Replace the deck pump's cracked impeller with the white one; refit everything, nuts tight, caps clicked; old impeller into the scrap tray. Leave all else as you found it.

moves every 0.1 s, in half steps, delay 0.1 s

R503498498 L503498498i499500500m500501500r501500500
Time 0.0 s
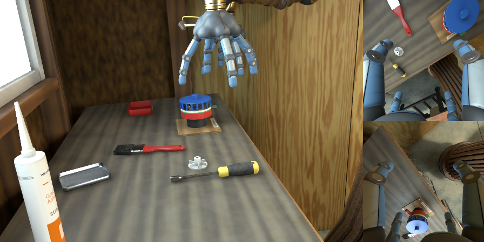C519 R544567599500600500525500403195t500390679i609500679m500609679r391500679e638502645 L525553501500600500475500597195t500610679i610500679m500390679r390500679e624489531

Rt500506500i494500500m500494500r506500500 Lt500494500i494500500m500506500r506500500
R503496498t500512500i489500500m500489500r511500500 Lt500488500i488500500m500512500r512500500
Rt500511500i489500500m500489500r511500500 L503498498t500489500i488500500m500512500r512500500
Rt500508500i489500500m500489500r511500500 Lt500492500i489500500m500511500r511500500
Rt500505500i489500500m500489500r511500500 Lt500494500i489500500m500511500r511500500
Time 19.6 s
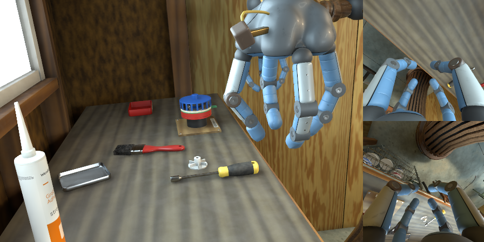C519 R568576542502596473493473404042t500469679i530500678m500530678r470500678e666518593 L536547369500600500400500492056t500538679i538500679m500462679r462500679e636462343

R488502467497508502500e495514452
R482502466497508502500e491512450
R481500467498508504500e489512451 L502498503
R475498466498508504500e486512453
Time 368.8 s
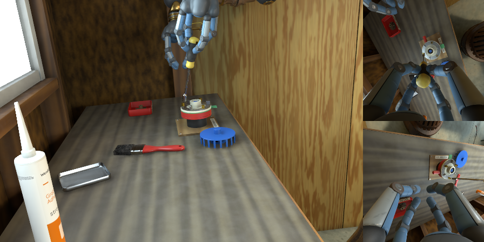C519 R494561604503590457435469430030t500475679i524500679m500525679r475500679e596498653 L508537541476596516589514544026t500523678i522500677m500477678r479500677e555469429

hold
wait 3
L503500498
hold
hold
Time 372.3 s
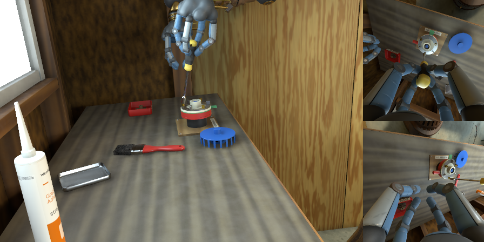C519 R494561604503590457435469430030t500475679i524500679m500525679r475500679e596498653 L506539542477596518592528472026t500523677i521500677m499477678r479501677e555467429

L490494507506456488500
L483492515496484488500
L480492520487522489500
L479494518481556494500
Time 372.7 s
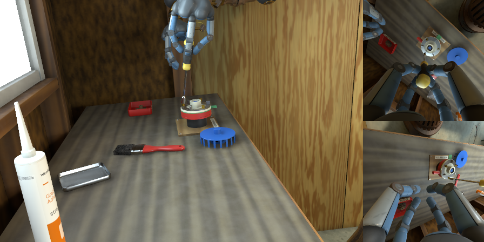C519 R494561603503590458435469430030t500475679i524500679m500525679r475500679e596498653 L503538543481597515598519497026t500523677i522500677m500477678r479500677e554466435

L479494515480570497500t500481489m501529481r526502483e502488573
L481496514482572496500e506488575
L482494513487548492500
L485496513490504490500
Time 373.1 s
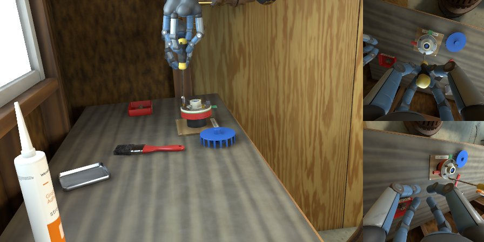C519 R494561604503590457435469430030t500475679i524500679m500525679r475500679e596498653 L498538548493600506584509446026t500523677i522500677m500477678r479500677e555464454

L488498511494464492500
L493498508495436494500
L497498502496448495500
L502500499499492498500e507496527
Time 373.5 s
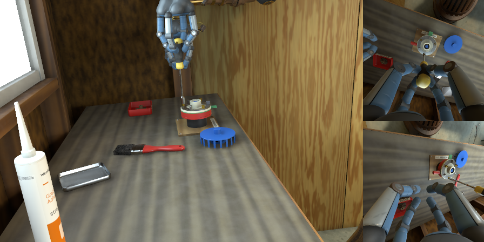C519 R494561604503590457435469430030t500475679i524500679m500525679r475500679e596498653 L495538550500600500596500472026t500523677i522500677m500477678r479500677e557464465

L505500494501518502500e501500512
L504496495e501500512
L505496496e502502516
hold
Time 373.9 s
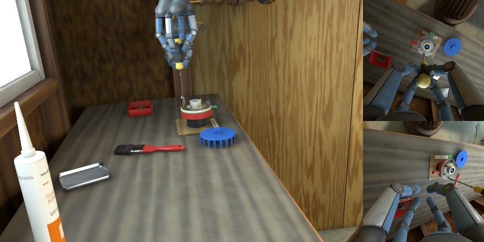C519 R494561603503590457435469430030t500475679i524500679m500525679r475500679e596498653 L495538550500600500595500467026t500523678i522500677m500477678r479500677e557464464

hold
hold
hold
hold
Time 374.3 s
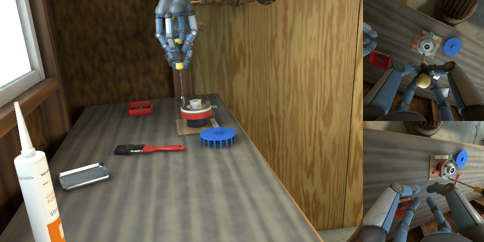C519 R494561604503590457435469430030t500475679i524500679m500525679r475500679e596498653 L495538550500600500595500467026t500523678i522500677m500477678r479500677e557464464

L503500498
L503504498500508500500
L505502496500540500500
L505498496500574500500
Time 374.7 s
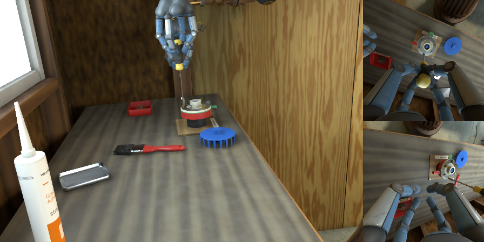C519 R494561604503590457435469430030t500475679i524500679m500525679r475500679e596498653 L495539550501600500589500455026t500523678i522500677m500477678r479500677e557464464

L505498496500590500500e504500519
L505498496500594500500
L503496498501594502500
L503498498500594500500e505500521
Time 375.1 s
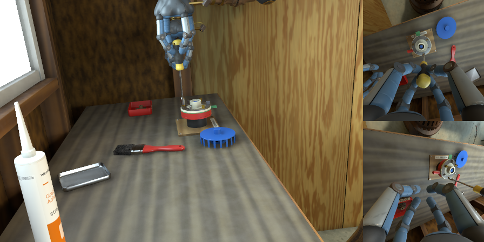C519 R494561604503590457435469430030t500475679i524500679m500525679r475500679e596498653 L495539550501600500539500408026t500523678i522500677m500477678r479500677e557465464

L503498498498594501500
L503496498500596503500
L505496496500596500500e505504514
L505496496500594500500
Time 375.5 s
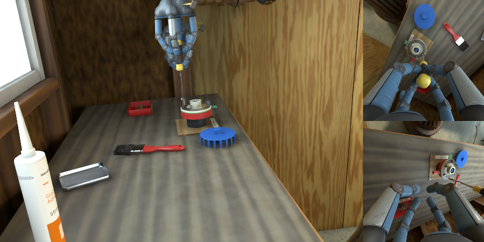C519 R494561604503590457435469430030t500475679i524500679m500525679r475500679e596498653 L495539550501600499468500405026t500523678i522500677m500477678r479500677e557464465

L503496498500594500500e506498515
L503496498501596502500
L503496498501596502500
L505496496500596500500e503500518
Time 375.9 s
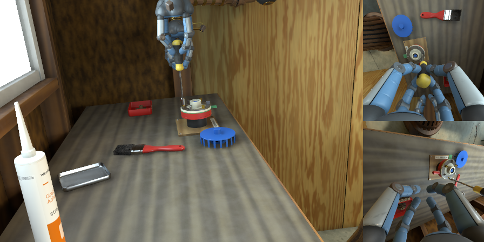C519 R494561604503590457435469430030t500475679i524500679m500525679r475500679e596498653 L495539550500600500418500443026t500523678i522500677m500477678r479500677e557464465

L505496496500596500500
L503496498501594502500
L503498498501594502500e504500509
L503498498501596502500t500488494i483500491m501519490r517502491
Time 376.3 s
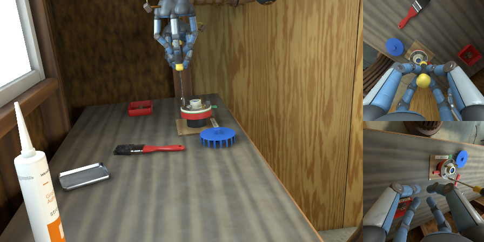C519 R494561604503590457435469430030t500475679i524500679m500525679r475500679e596498653 L495539550500600500402500521026t500523678i522500677m500477678r479500677e557464464

L503498498501598502500t500498499i497500499m500503499r503500499
L506498498500588500500t500501500i501500500m500499500r499500500e503502518
L504498499500550500500i501500500m500499500r499500500
Lt500501499i501500499m500498499r499500499
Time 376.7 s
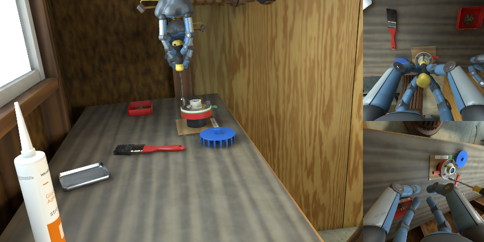C519 R494561603503590457435469430030t500475679i524500679m500525679r475500679e596498653 L495539550500600500430500571030t500525678i523500678m500476679r477500678e557464464

L505496496500502500500t500502499i502500499m500498499r498500499
Lt500503499i503500499m500497499r497500499
Lm500498500
L503498498t500502501i503500501m500497501r496500501
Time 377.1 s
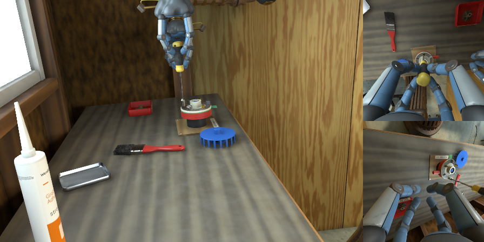C519 R494561604503590457435469430030t500475679i524500679m500525679r475500679e596498653 L495539550500600500432500573036t500528677i526500677m500473677r474500677e557464464

Li503500502m500497501r496500502
L503500498501474502500t500501501i503500502
L505502496500436500500r498500501
L505502496500412500500t500501500i502500500r498500500e505504516
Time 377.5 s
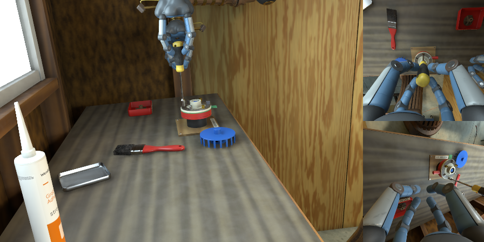C519 R494561604503590457435469430030t500475679i524500679m500525679r475500679e596498653 L495539550500600500417500556040t500530678i529500679m500470678r471500679e557464464

L503502498500406500500
L503500498500406500500
L506504498500406500500e505504516
L506502498500406500500
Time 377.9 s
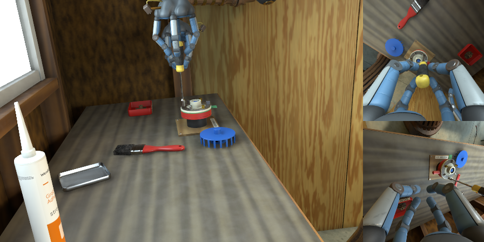C519 R494561604503590457435469430030t500475679i524500679m500525679r475500679e596498653 L495540550500600500401500487041t500530678i530500678m500470678r469500678e557465465

L503500498500406500500
L505500496500406500500e505506514
L505498496500406500500
L503496498500406500500
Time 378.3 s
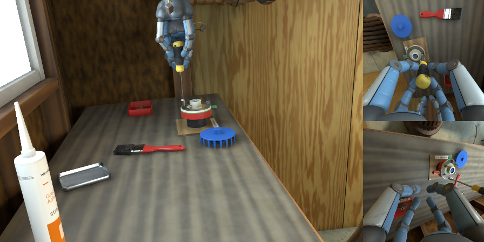C519 R494561604503590457435469430030t500475679i524500679m500525679r475500679e596497653 L495541550500600500434500425041t500531678i531500678m500470678r469500678e557465464

L503498498500406500500e505500516
L503498498500406500500
L503496498500406500500
L505498496500406500500e503500515
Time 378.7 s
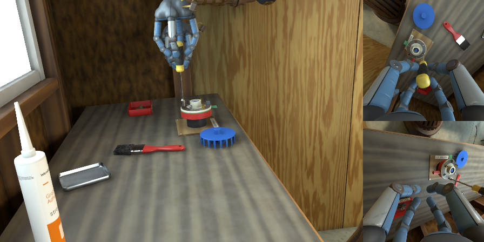C519 R494561604503590457435469430030t500475679i524500679m500525679r475500679e596498653 L495541550500600500501500400041t500531678i531500678m500470678r469500678e557465465

L505498496500408500500
L505496496500408500500
L505500496500406500500
L503498498500406500500e505504516
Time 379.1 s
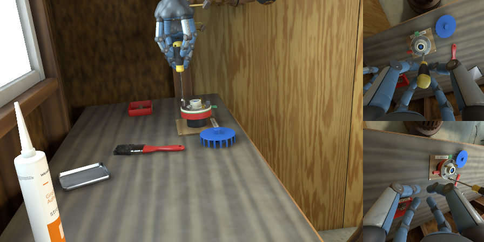C519 R494561604503590457435469430030t500475679i524500679m500525679r475500679e596498653 L495541550500600500566500425041t500531678i531500678m500470678r469500678e557466464

L503498498500406500500
L504496499501406502500e502498513
L506498498501406502500
L505496496500406500500
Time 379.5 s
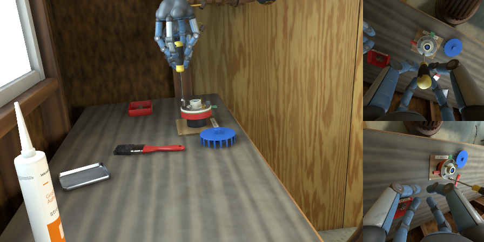C519 R494561604503590457435469430030t500475679i524500679m500525679r475500679e596498653 L495541550500600500598500479041t500531678i531500678m500470678r469500678e557465464

L505498496502406499500e503504515
L503498498500406500500
L502498496500406500500
L503500498500406500500e505504516
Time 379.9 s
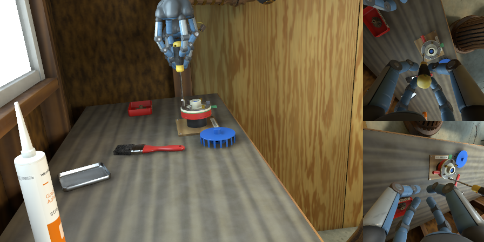C519 R494561604503590457435469430030t500475679i524500679m500525679r475500679e596497652 L495541550500600500583500556041t500531678i531500678m500470678r469500678e557466464

L503498498501406502500
L504496499501406502500e502500513
L505496496500406500500
L505496496500406500500t500496500i496500500m500504500r504500500
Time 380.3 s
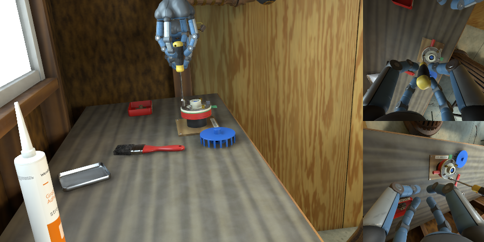C519 R494561603503590457435469430030t500475679i524500679m500525679r475500679e596498653 L495541550500600500525500597041t500531678i531500678m500470678r469500678e557466464

L505498496500406500500e503498518
L503498498500426500500t500496500m500504500r504500500
L503496498500462500500t500496500i496500500m500504500r504500500
L506498498500508500500t500496500i496500500m500504500r504500500
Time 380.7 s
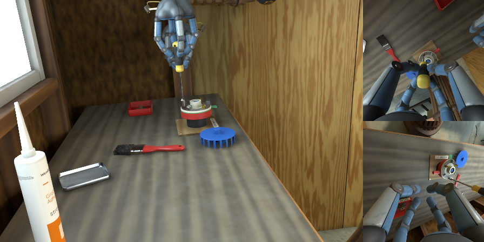C519 R494561604503590457435469430030t500475679i524500679m500525679r475500679e596498653 L495541550500600500472500596032t500526679i526501678m500474679r473500679e557465465

L505498496500556500500t500499499i498499499m500502499r502500499
L503498498500586500500t500494496i490500494m500511494r511500494
L503500498501594502500t500488493i482500490m501519489r519499489e502500513
L503498498501594502500t500486492i480500488m501522487r521499488
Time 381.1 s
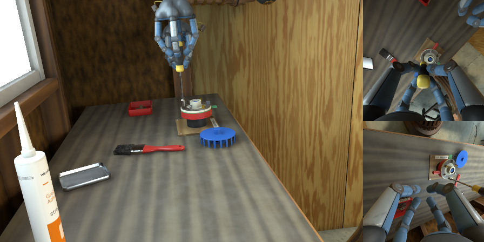C519 R494561604503590457435469430030t500475679i524500679m500525679r475500679e596498653 L495541550500600500527500596028t500524677i524500677m500476678r476501678e557466464

L505496496500594500500i480500489m500521488
L506496498500594500500t500487493e505500514
L503496498500594500500
L502496496500594500500
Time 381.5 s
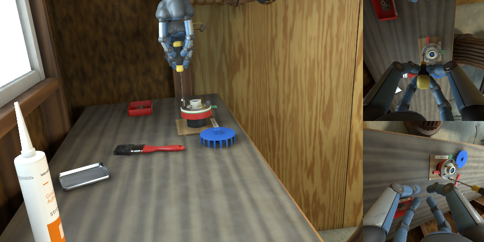C519 R494561604503590457435469430030t500475679i524500679m500525679r475500679e596497653 L495541550500600500584500554027t500523677i524501677m500476677r476500677e557465464

L503496498500594500500e505500516
L503496498500594500500
L504496499500594500500
L505498496500594500500e505500514
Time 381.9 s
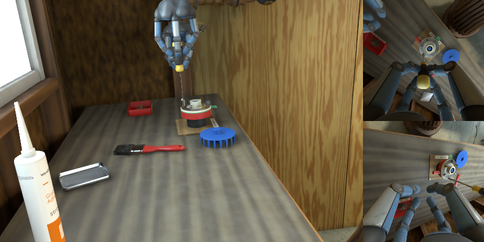C519 R494561604503590457435469430030t500475679i524500679m500525679r475500679e596498653 L495541550500600500600500494027t500523677i524501677m500476677r476500677e557465464

L505498496500594500500
L503496498501594502500
L504498499500594500500e506500518
L503498498500594500500
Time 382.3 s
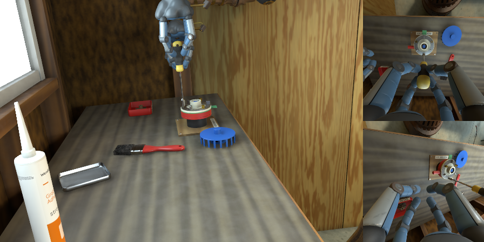C519 R494561604503590457435469430030t500475679i524500679m500525679r475500679e596498653 L495541550500600500571500430027t500523677i524501677m500476677r476500677e557466464

L503496498500594500500
L505496496500594500500
L505496496501594502500e502500516
L503496498501592502500
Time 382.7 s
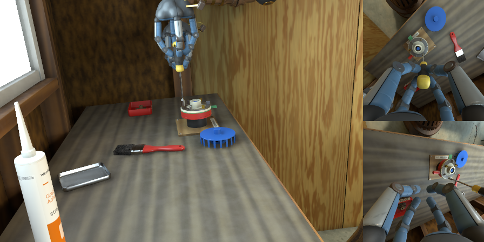C519 R494561604503590457435469430030t500475679i524500679m500525679r475500679e596498653 L495541550501600500507500400027t500523677i524501677m500476677r476500677e557466465

L503496498501592502500
L506498498500594500500e504498519
L503498498500594500500
L503496498501594502500
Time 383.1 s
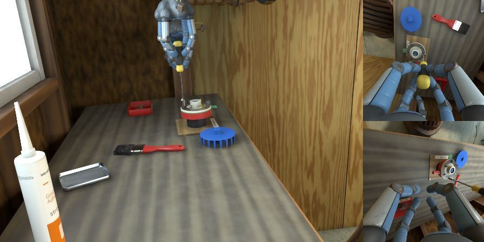C519 R494561604503590457435469430030t500475679i524500679m500525679r475500679e596498653 L495541550501600500433500426027t500523677i524501677m500476677r476500677e557465465

L505498496501594502500
L505498496501594502500e502500516
L504496499500594500500
L504496499500594500500
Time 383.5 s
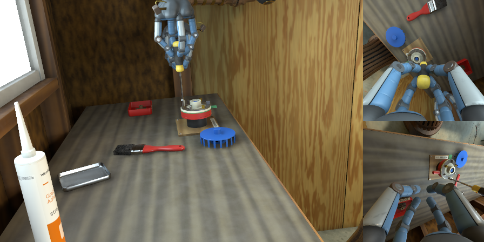C519 R494561603503590457435469430030t500475679i524500679m500525679r475500679e596497653 L495541550501600500401501488027t500523677i524501677m500476677r476500677e557465465

L506498498501594502500e501500512
L503498498501594502500t500494497i490500495m500511495r510500495
L502496496500594500500t500501500i499500500m500501500r501500500
L505496496500582500500i501500500m500499500r499500500
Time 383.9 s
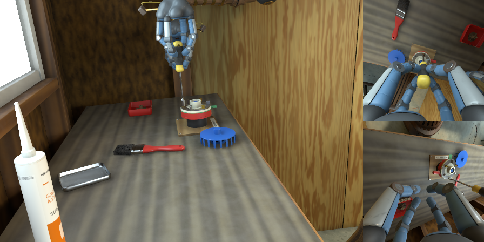C519 R494561604503590457435469430030t500475679i524500679m500525679r475500679e596498653 L495541550500600499418501557029t500525678i525501677m500476678r475501678e557465465

L505498496501546502500t500501500i501500500m500498500r499500500
Lt500501499i502500499m500498499r498500499
Lt500501499
Lt500501500
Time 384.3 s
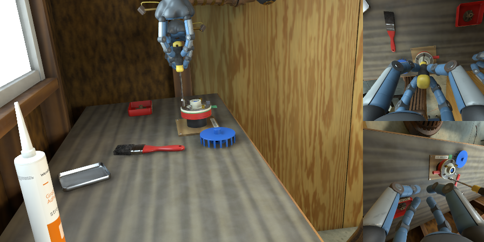C519 R494561603503590457435469430030t500475679i524500679m500525679r475500679e596498653 L495541550500600500431500573033t500526677i527501677m500473677r473501677e557466464

Li501500500m500498500r499500500
L503496498500486500500t500502501i502500501m500497501r498500501e505496516
L503496498500448500500t500503501i503499501r497500501
L503496498500418500500t500503501i503499501m500498501
L505500496500408500500i502500501r498499501e505502516
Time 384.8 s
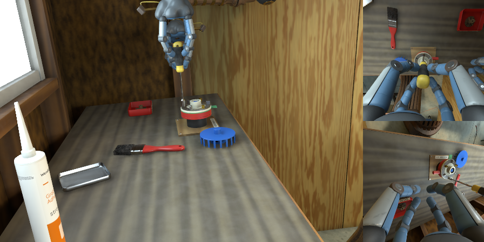C519 R494561604503590457435469430030t500475679i524500679m500525679r475500679e596498653 L495540550500600500415500552038t500529678i529500678m500471678r471501678e557465465

L506498498500406500500i501500501m500499501
L503496498500406500500
L505500496500406500500e505502514
L505498496500406500500
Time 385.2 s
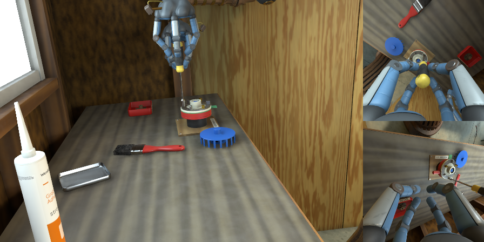C519 R494561604503590457435469430030t500475679i524500679m500525679r475500679e596498653 L495541550500600500401500483041t500530678i531500679m500470679r469500679e557465465

L503496498500406500500
L504498499500406500500e506502515
L504498499500406500500
L503496498500406500500
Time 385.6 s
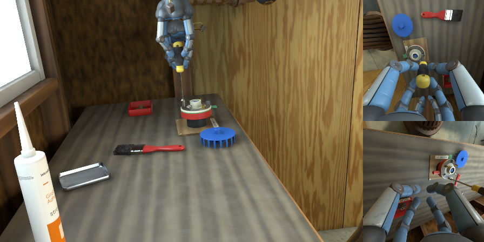C519 R494561604503590457435469430030t500475679i524500679m500525679r475500679e596498653 L495541550500600500437500422041t500530678i531500679m500470679r469500679e557465465

L505500496500406500500e503504518
L505498496500406500500
L503496498500406500500
L505498496500406500500e503502518
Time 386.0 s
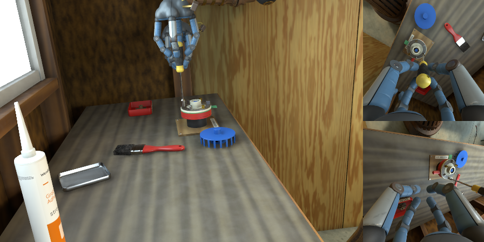C519 R494561604503590457435469430030t500475679i524500679m500525679r475500679e596498653 L495541550500600500505500400041t500530678i531500679m500470679r469500679e557466465

L505498496500408500500
L503496498501408502500
L503500498500406500500e505504514
L503498498500406500500
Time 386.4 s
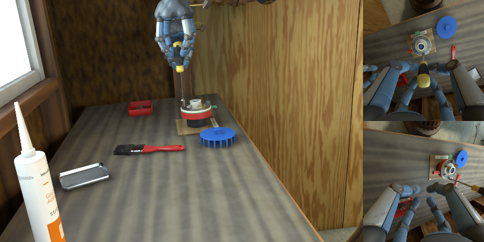C519 R494561604503590457435469430030t500475679i524500679m500525679r475500679e596498653 L495541550500600500569500428041t500530678i531500679m500470679r469500679e557465464

L503496498500406500500
L505496496500406500500e505498511
L505498496500406500500
L505498496501406502500
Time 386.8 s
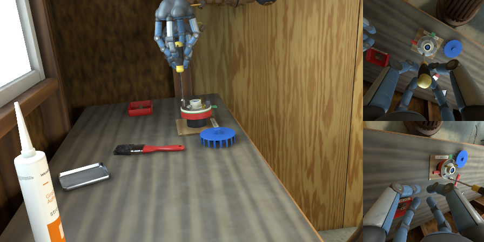C519 R494560604503590457435469430030t500475679i524500679m500525679r475500679e596498653 L495540550500600500600500491041t500530678i531500679m500470679r469500679e557465465

L505502496501406502500e503508510
L503496498500406500500
L504496499500406500500e504500522
L504498499500408500500
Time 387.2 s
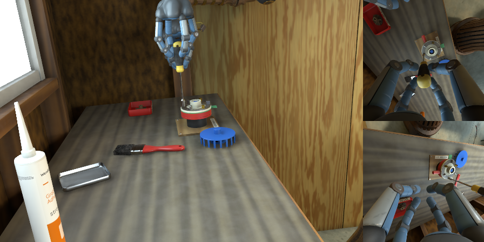C519 R494561603503590457435469430030t500475679i524500679m500525679r475500679e596498653 L495541550500600500580500560041t500530678i531500679m500470679r469500679e557465465

L503496498501408502500
L505498496501406502500e503504510
L504498495500406500500t500496500i495500500m500505500r504500500
L503496498500406500500e506500518
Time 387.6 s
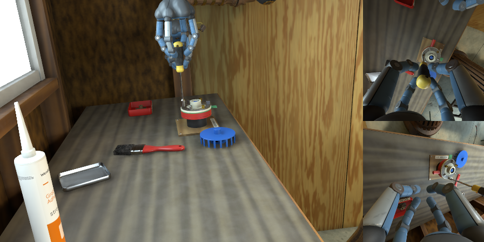C519 R494561604503590457435469430030t500475679i524500679m500525679r475500679e596497653 L495541550500600500522500598041t500530678i530500679m500470679r469500679e557466464

L504500499500416500500t500496500i495500500m500506499r505500500
L503498498500450500500t500496500i495500500m500505499r505500500
L505498496500492500500t500499500i498500499m500502499r501500499
L505498496501542502500t500497498i493500496m500507496r507500496e501496509
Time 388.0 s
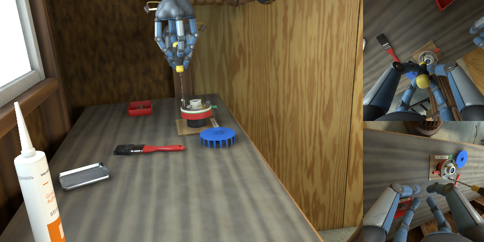C519 R494561604503590457435469430030t500475679i524500679m500525679r475500679e596497653 L495541550500600500473500596029t500524678i525500679m500476679r474500679e557466465

L505498496501580502500t500492495i485500492m500515492r515500492
L503496498500594500500t500486492i478500487m500522488r522500488
L503496498500594500500t500488493m501520489
L504496499500594500500t500488494i479500489e504498519
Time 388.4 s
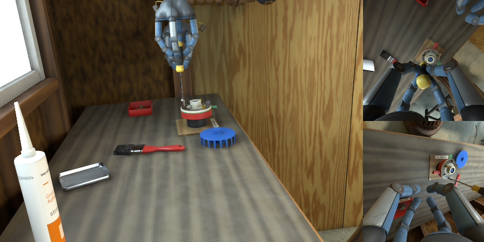C519 R494561603503590457435469430030t500475679i524500679m500525679r475500679e596498653 L495541550500600500531500595024t500523677i523500677m499479677r476501677e557466464

L505496496500594500500i480500489r520498489
L505496496500594500500
L505496496500594500500e505504514
L503496498500594500500
